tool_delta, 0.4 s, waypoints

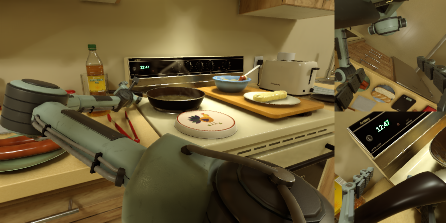R -170 195 864, 1 7 100, 67 74 -6, 80. L -244 -107 -2, 0 100 0, -38 0 -93, 116. Camera 253, 0 33 94, 100 0 0

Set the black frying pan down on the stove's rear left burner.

R502500489498497496500 L500500500
